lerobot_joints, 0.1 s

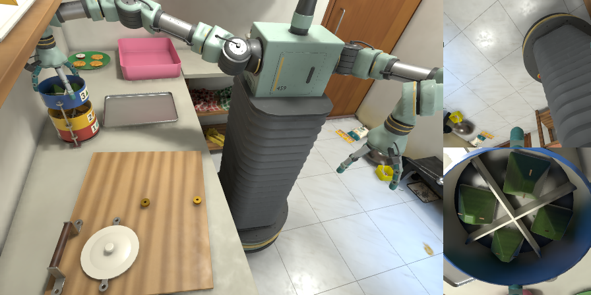R joints 59 122 -89 48 -91 99 -142, -60 -822 215, -1 0 -100, -81 -59 1, 142, tips 0 -84 144, 69 37 147, -70 38 146. L joints 101 32 -89 112 -116 114 -48, 438 114 237, 0 0 -100, 0 -100 0, 142, tips 0 82 147, 71 -41 147, -71 -41 147. Torso joints 365. Base. Camera 823 -444 732, -70 20 -69, 18 98 10
{"right_j1.pos": 58.5, "right_j2.pos": 121.7, "right_j3.pos": -89.4, "right_j4.pos": 47.6, "right_j5.pos": -90.5, "right_j6.pos": 98.7, "right_j7.pos": -142.4, "right_grip.pos": 100, "right_thumb_x.pos": 0.0, "right_thumb_y.pos": -84.4, "right_thumb_z.pos": 144.4, "right_index_x.pos": 69.3, "right_index_y.pos": 37.3, "right_index_z.pos": 146.6, "right_middle_x.pos": -70.2, "right_middle_y.pos": 37.9, "right_middle_z.pos": 145.9, "left_j1.pos": 101.2, "left_j2.pos": 31.9, "left_j3.pos": -88.6, "left_j4.pos": 111.6, "left_j5.pos": -116.1, "left_j6.pos": 114.1, "left_j7.pos": -47.5, "left_grip.pos": 100, "left_thumb_x.pos": 0.0, "left_thumb_y.pos": 82.0, "left_thumb_z.pos": 146.6, "left_index_x.pos": 71.1, "left_index_y.pos": -41.0, "left_index_z.pos": 146.5, "left_middle_x.pos": -71.1, "left_middle_y.pos": -41.0, "left_middle_z.pos": 146.5, "t1.pos": 364.7, "forward.pos": 0.0, "left.pos": 0.0, "turn_left.pos": 0.0}

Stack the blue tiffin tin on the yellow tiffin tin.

{"right_j1.pos": 59.3, "right_j2.pos": 121.7, "right_j3.pos": -90.1, "right_j4.pos": 47.9, "right_j5.pos": -90.5, "right_j6.pos": 98.1, "right_j7.pos": -142.0, "right_grip.pos": 92, "right_thumb_x.pos": -1.0, "right_thumb_y.pos": -59.5, "right_thumb_z.pos": 150.4, "right_index_x.pos": 42.2, "right_index_y.pos": 18.4, "right_index_z.pos": 151.6, "right_middle_x.pos": -41.2, "right_middle_y.pos": 15.9, "right_middle_z.pos": 150.9, "left_j1.pos": 101.2, "left_j2.pos": 31.9, "left_j3.pos": -88.6, "left_j4.pos": 111.6, "left_j5.pos": -116.1, "left_j6.pos": 114.1, "left_j7.pos": -47.5, "left_grip.pos": 100, "left_thumb_x.pos": 0.0, "left_thumb_y.pos": 82.0, "left_thumb_z.pos": 146.6, "left_index_x.pos": 71.1, "left_index_y.pos": -41.0, "left_index_z.pos": 146.5, "left_middle_x.pos": -71.1, "left_middle_y.pos": -41.0, "left_middle_z.pos": 146.5, "t1.pos": 364.7, "forward.pos": 0.0, "left.pos": 0.0, "turn_left.pos": 0.0}
